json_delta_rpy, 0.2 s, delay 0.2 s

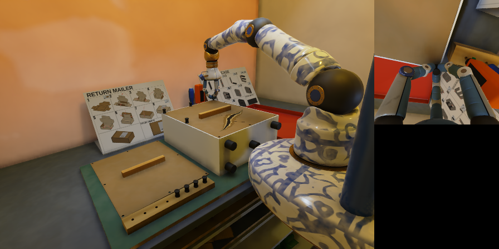R 662 -170 175, 0 -1 -100, 95 -30 0, 7, tips 0 -12 145, 9 6 145, -11 5 145. Base. Camera -130 567 434, 76 -54 -35, -60 -80 -7

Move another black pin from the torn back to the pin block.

{"arm": {"position": {"x": 0.3, "y": -0.3, "z": 1.1}, "rotation": {"roll": -0.1, "pitch": -0.1, "yaw": 16.0}, "grip": 0.00}}
